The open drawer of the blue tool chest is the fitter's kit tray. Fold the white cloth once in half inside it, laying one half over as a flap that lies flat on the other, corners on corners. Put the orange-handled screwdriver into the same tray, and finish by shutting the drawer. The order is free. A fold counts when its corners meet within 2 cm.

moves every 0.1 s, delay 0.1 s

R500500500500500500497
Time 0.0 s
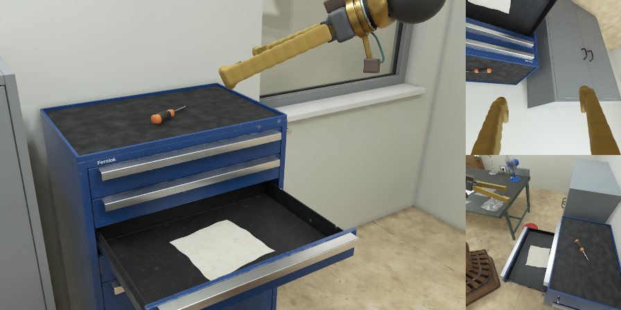C524 R510554478419546537461504408140

R494499496501498499500
R484499491502496498492
R474499486503493496500
R468499482504491495500
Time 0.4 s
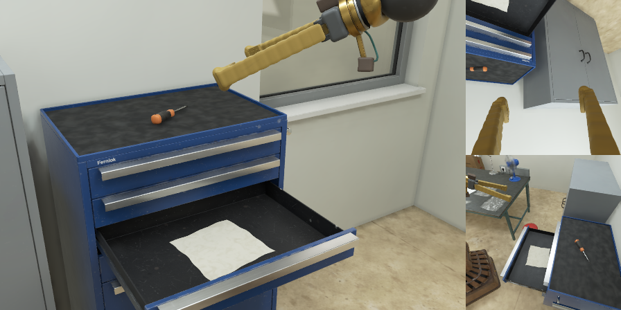C524 R505554476419547534465507407135

R465498480504491495494
R462500485506490493500
R460503492508488490493
R464507505509489489500
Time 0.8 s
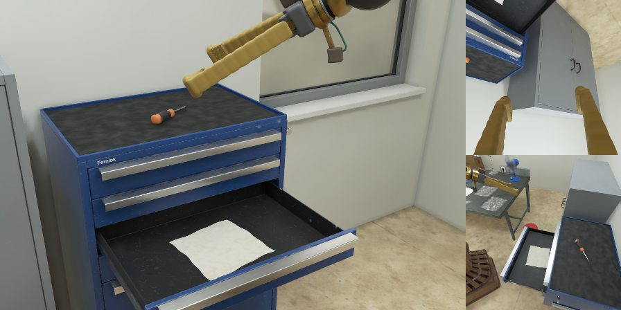C524 R489554470420553527480518404125

R472510518509491488495
R479513528510492487500
R483515536510492487496
R486516542510493487500
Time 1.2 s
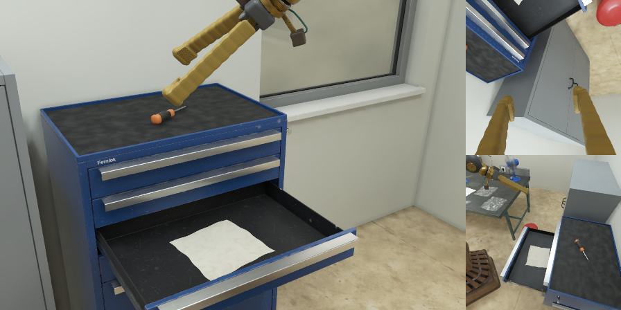C524 R477559479428565524499534406116

R489517545510493486496
R490517545509494486500
R490517545509494486496
R490517545509493486500
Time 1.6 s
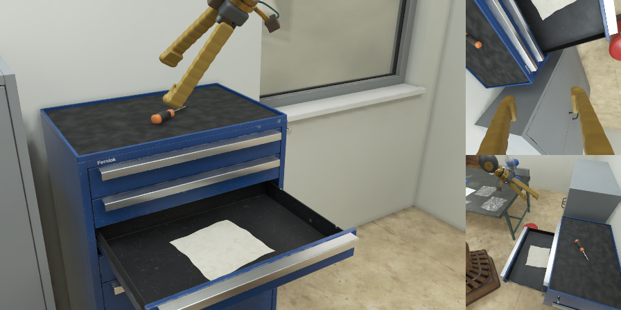C524 R472567499441576526519544412108

R490516544509493486496
R490516545509494485500
R490516545509494485497
R490517544509493485500
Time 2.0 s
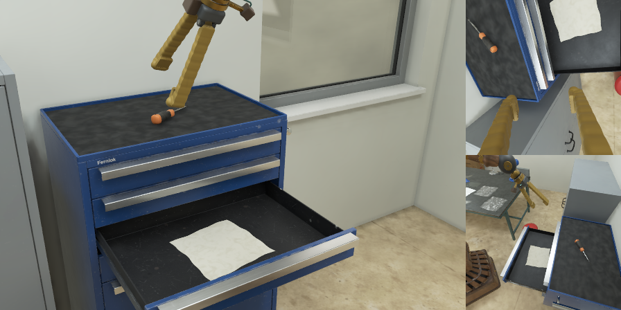C524 R468574519456585530539548422100

R489516545509493485496
R489517545508494485500
R490517545508494485496
R490517545508493485500
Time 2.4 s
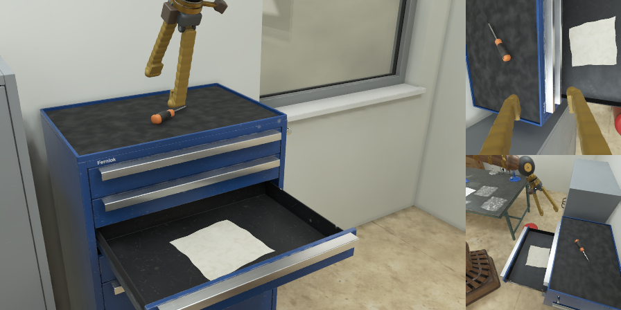C524 R464582539473590536559544432093

R490517546507494484496
R489517547507495484500
R489517547508494484495
R489517548508494484500
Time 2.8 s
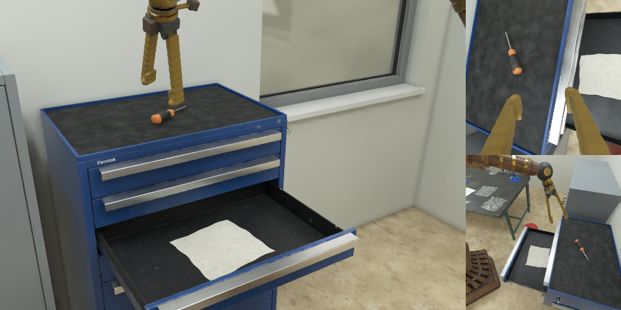C524 R459590560492590542575533443086

R489517549507495483496
R489518549507497484500
R489517548507497485495
R489516545507497485500
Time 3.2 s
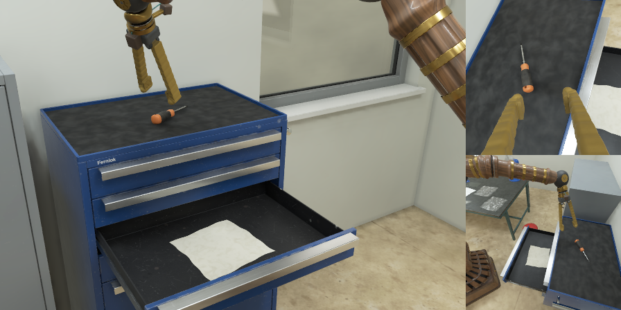C524 R454597582511586549585518451077

R489516544507498486500
R491514539506499489500
R493511531506500491500
R495506520505500494500
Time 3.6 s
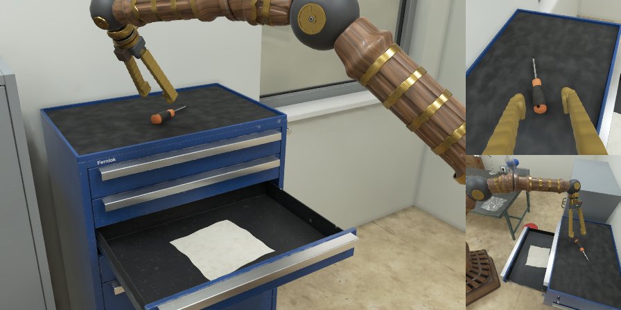C524 R451604600525579555588504454074

R497503508503500498497
R499499501501500500497
hold
hold
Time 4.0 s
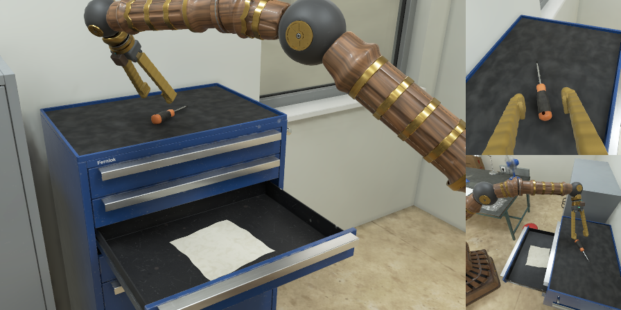C524 R450605604528577557588502453074

hold
hold
hold
R501507504500499499496
R503515509500497499486
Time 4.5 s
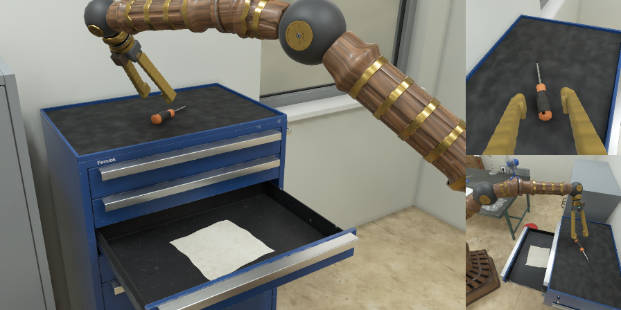C524 R450605604528577557588502453071

R505524514500496499500
R506529517500496499492
R506528516499497499500
R505522513
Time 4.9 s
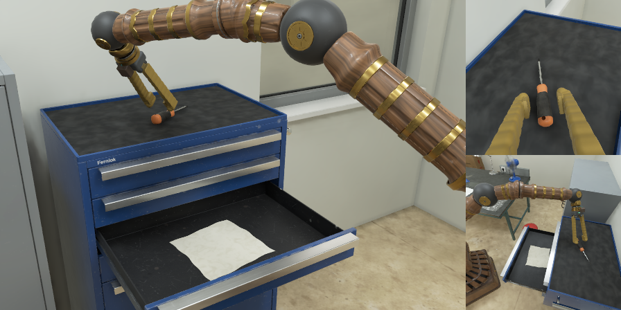C524 R451615609527576559591500458053

R504516510
R503511507
R502504503
hold
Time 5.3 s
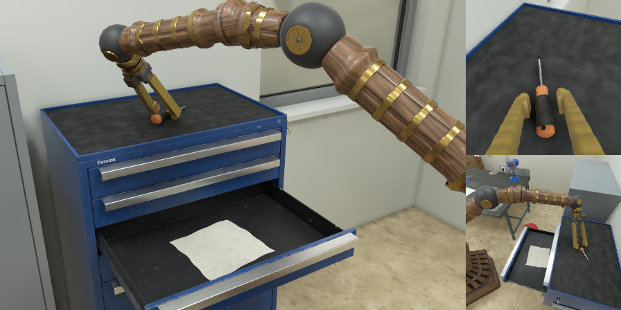C524 R453623614527577558591500459053

hold
R500499500500500500460
R500499500500500500460
R500500500500500500460
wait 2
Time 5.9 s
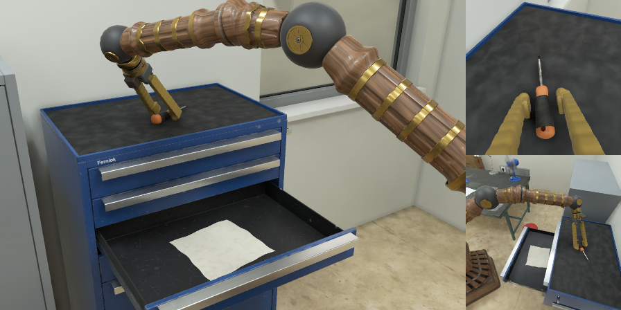C524 R454623614526577559591500459053

R500499500500500500460
R500499500500500500460
R500500500500500500465
hold
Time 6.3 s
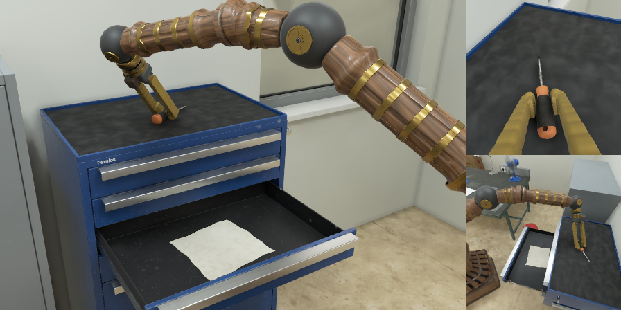C524 R453623614526577559591500459030

hold
hold
hold
R502491497500498500500
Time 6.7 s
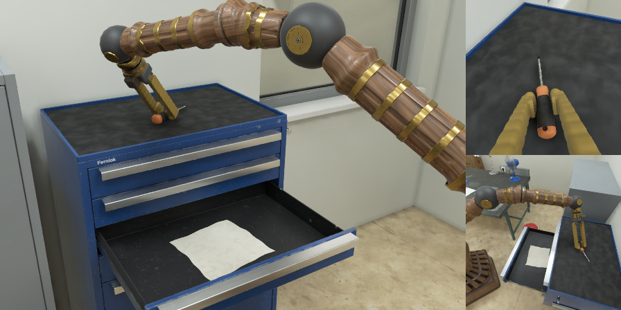C524 R453623614526577559591500459029

R505481492500496500500
R508472484500494500500
R510469477500493500500
R511475464499492500500
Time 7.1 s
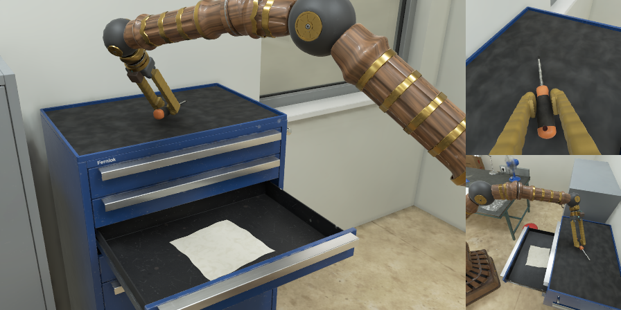C524 R455616611523576560593500464029

R512487453499492499500
R513494448499492499500
R513497448498492499500
R512498447498492499500
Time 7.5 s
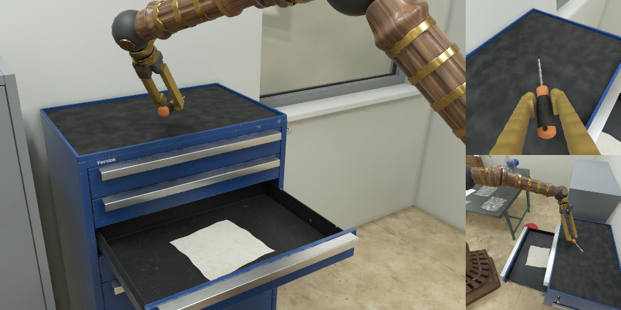C524 R460609592516575564597499477029

R513500447498493500500
R512500447499493500500
R512501448498493500500
R512501448498493500500
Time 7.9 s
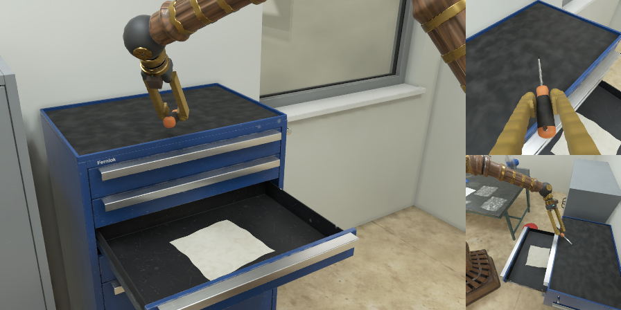C524 R466609568508575565599499489029

R513502448498493500500
R513504448499493500500
R512505448499493500500
R512505448498493500500
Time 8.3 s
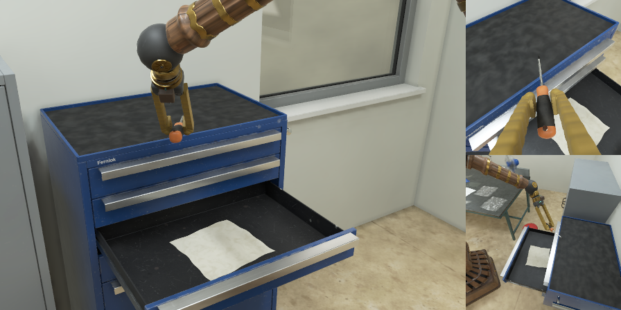C524 R471611544499575566600500501029

R511507448498493499500
R509514450499493499500
R506522454499494500500
R500532462499494500500
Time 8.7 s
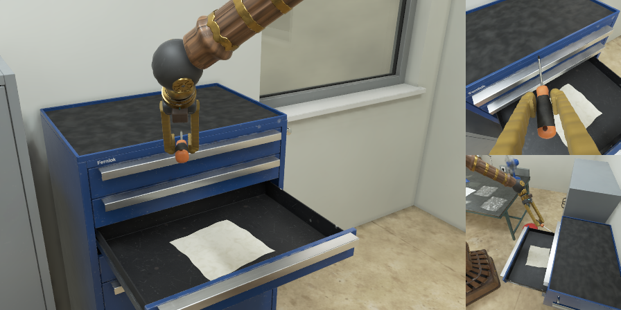C524 R476615521492575565599499513029

R494542471499495499500
R490548481500496499500
R486550488500497499500
R486552492500498500500
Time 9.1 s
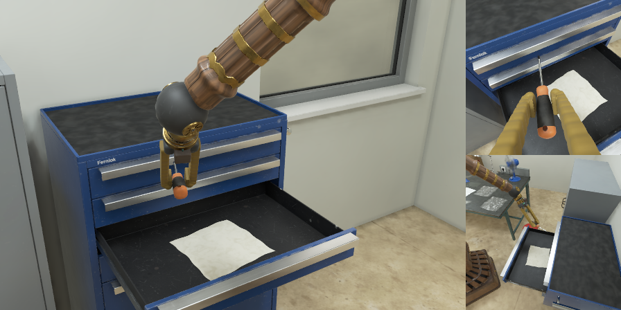C524 R473632508488575565598498520029

R486551493500498500500
R485550493499497500500
R485551493499497501500
R485551492499497501500
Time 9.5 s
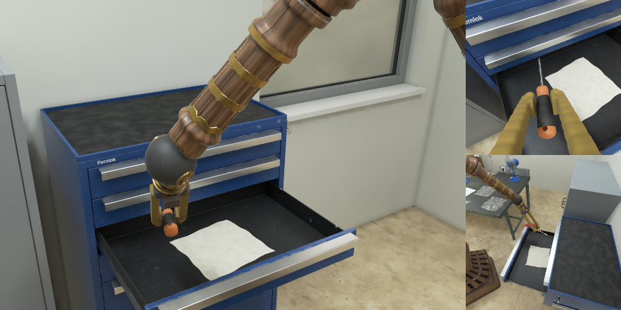C524 R466658504486576564597498523029

R486550493499498501500
R487551494498498501500
R488551494498498502500
R493546496
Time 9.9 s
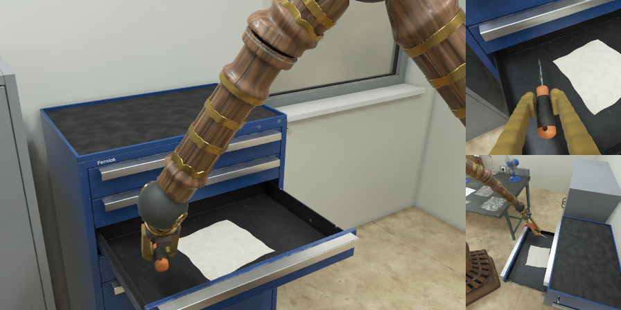C524 R461679502484576563597499526029

R498539499
R500525500500499500500
R500513500
hold
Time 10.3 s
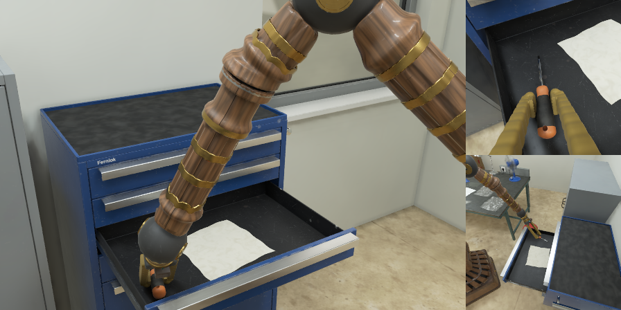C524 R459696501483576562596500527029

hold
R500501500500500500516
R500499499
R500492499501503501500
R501483499502507502500
R501474499503512503500
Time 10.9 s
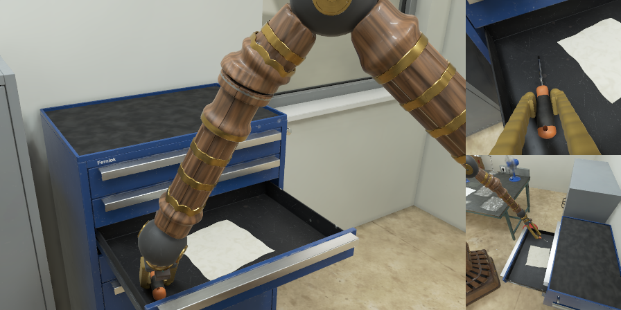C524 R459696500483576563597500526029

R502470499504515503500
R505473502504517503500
R507479507504517502500
R509487511503517501500
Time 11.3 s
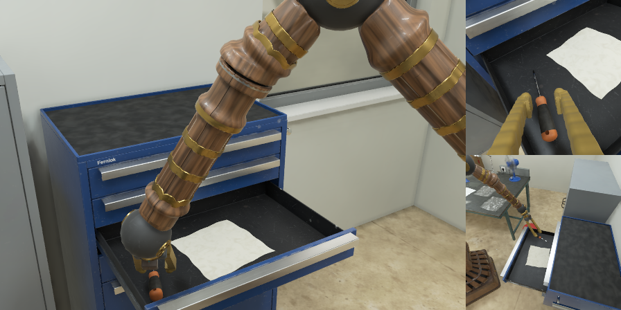C524 R460684501494572569600504505046

R511493514502518500500
R513498518502518499500
R515502520501517499497
R515504521501517499500
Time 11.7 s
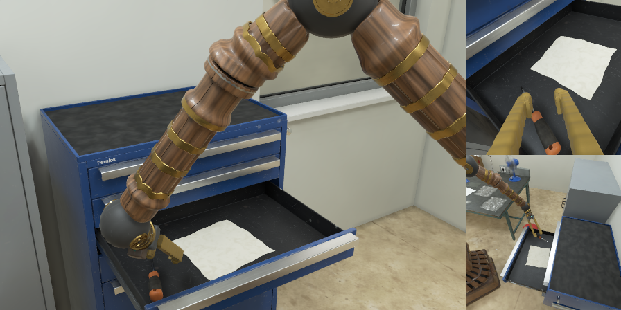C524 R465680507512570570597505478046

R515504521501517499500
R515504521501517499500
R515505521500517499496
R514505520499517499500
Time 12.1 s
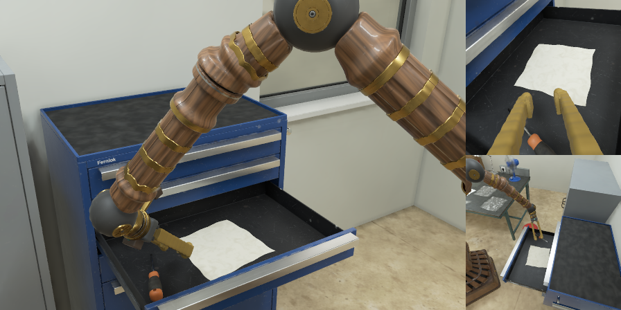C524 R472682516531570565588504453043

R514504519499518499500
R514504519499517499500
R513503519499516499500
R511503515499513499500
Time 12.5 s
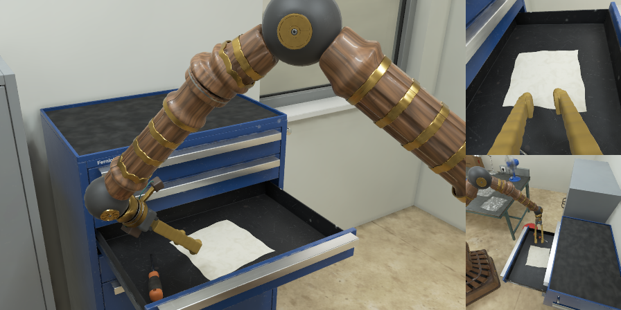C524 R478684525547571553573502432041

R508502511499510499500
R504501506
hold
hold
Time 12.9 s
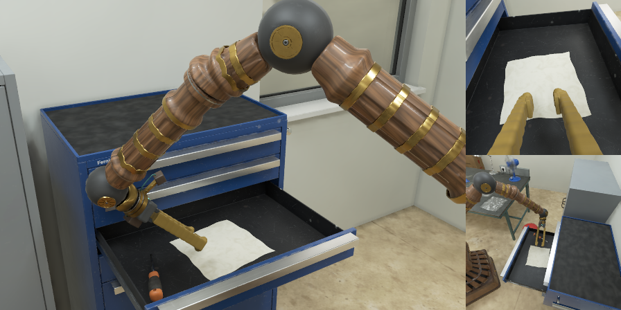C524 R481685530556571543562500421041

R501508502
R502516505
R503523506
R502525505
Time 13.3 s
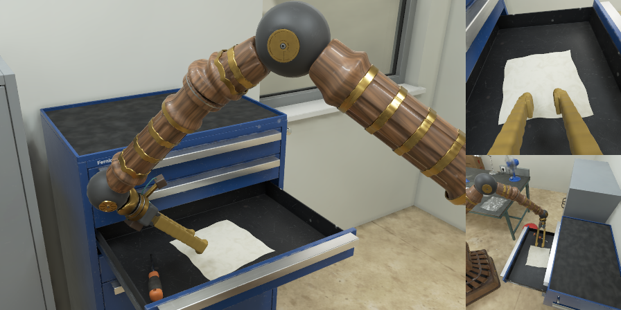C524 R482690531556571544562500421041

R502521503
R501512501
R500505500
hold
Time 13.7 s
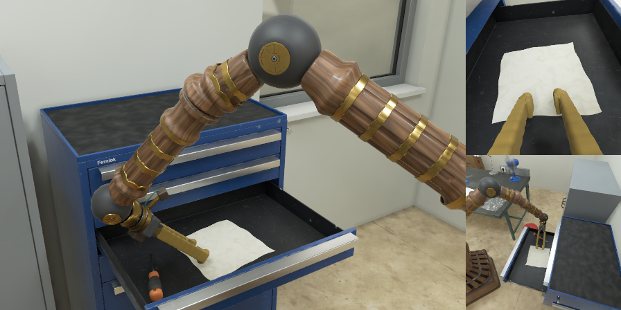C524 R483697532556570544562500421041

hold
R500502499500500500490
R499502499500500500490
R499502499500500500490
R499502499
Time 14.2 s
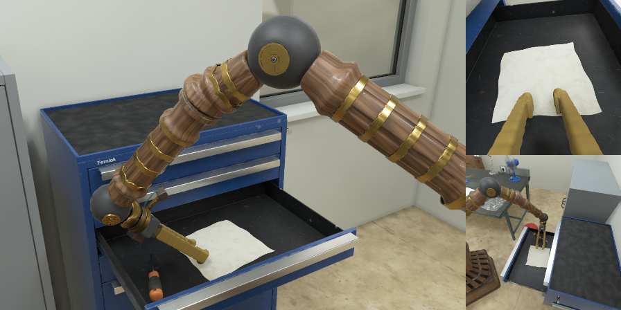C524 R482697532556570544562500421041

R499502499
R499502499500500500490
R499502499500500500490
R500502499500500500490
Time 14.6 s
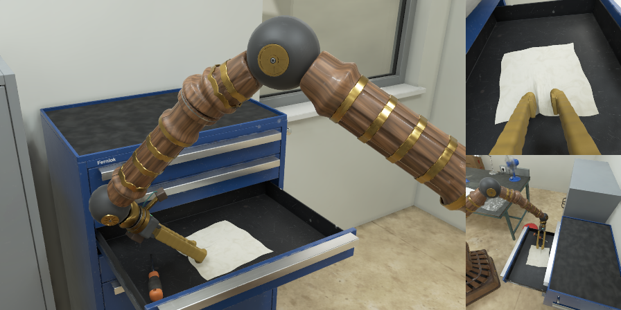C524 R482697532556570544562500421028

R500502499500500501490
R500502499500500501490
R500502500500500500492
R500502500500500500495
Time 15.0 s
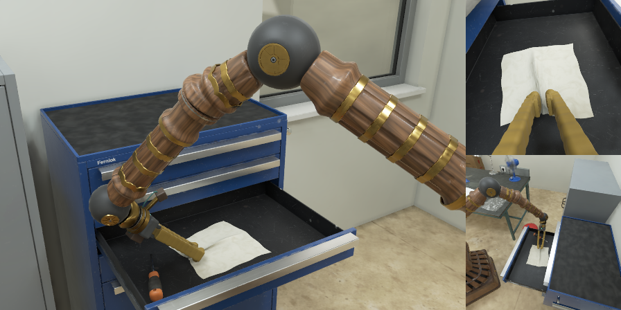C524 R482697531556571544562500421008

hold
R501501500499500501500
R501500500497500504500
R501497501494500508500
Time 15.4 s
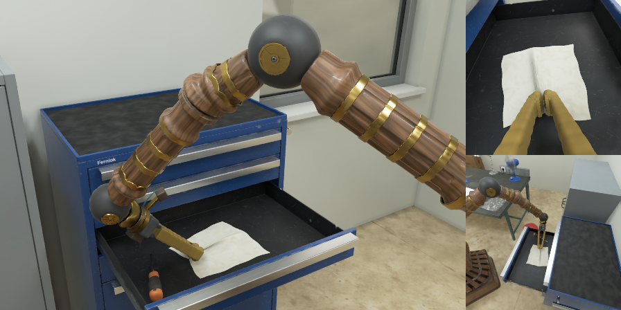C524 R482697531555572543562500421001

R502494502491500512500
R502492502489501515500
R503493502489501516500
R503494502488501516500
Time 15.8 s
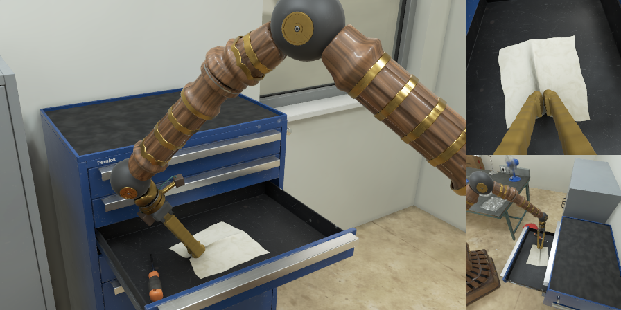C524 R482695532540586533561501421001

R503495502488501515500
R504496503488501515500
R504496502488501516500
R503496502490501513500
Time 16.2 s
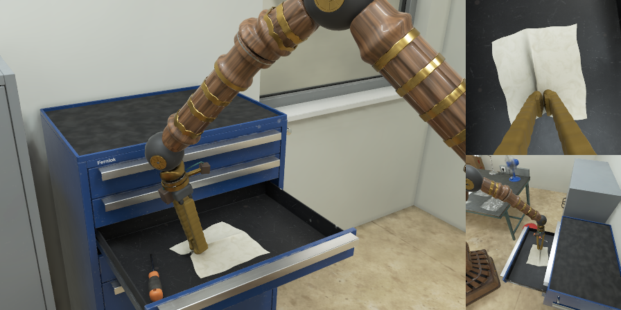C524 R484693533516598514560502420001

R502498502495500507500
R500499501
hold
hold
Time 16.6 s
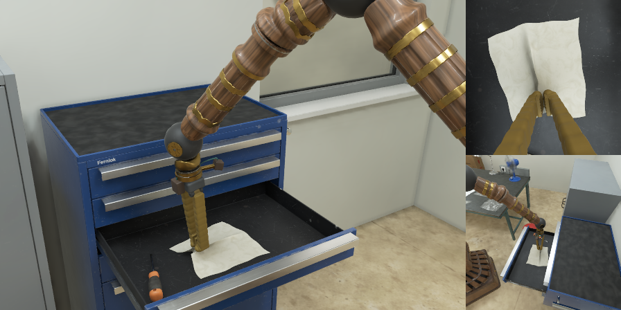C524 R484693534510599510559502420001

hold
R502499501495500506500
R504498502490501513500
R505497504489501515500
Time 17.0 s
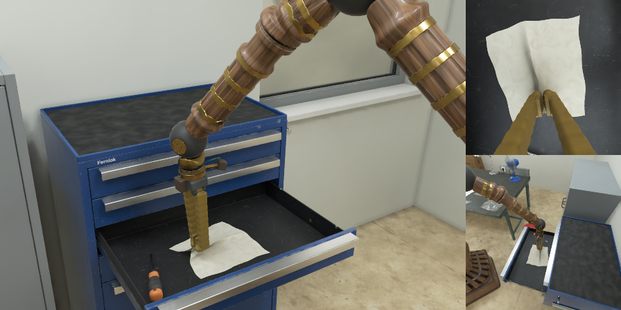C524 R485693534504600505559502419001

R505497504489501515500
R505497504488501516500
R506498504488501516500
R506499505489501516500
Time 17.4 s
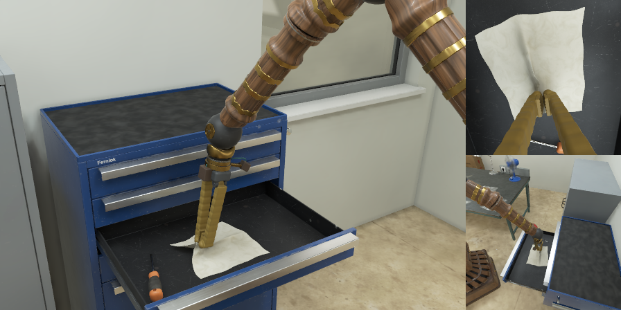C524 R487692535480597489557502418001

R506499505489500515500
R507499506488500515500
R508499506488501516500
R510499509489501516500
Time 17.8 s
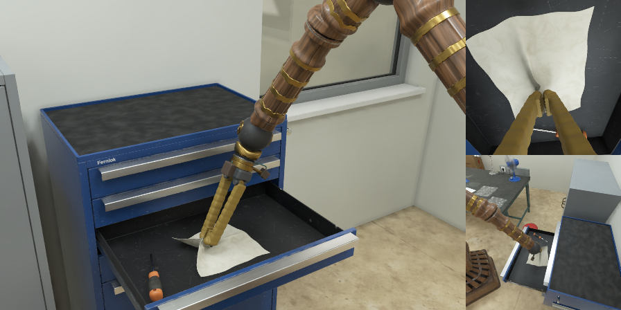C524 R491692538459587473556501417001

R513499511489500515500
R515500512488500515500
R516500513489501515500
R522501518491501513500
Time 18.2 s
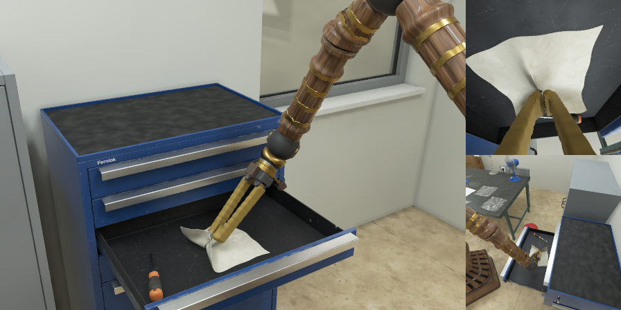C524 R496691543440570461555500416001

R529502523493500510500
R532505526495500507500
R532507525497500504500
R526508520
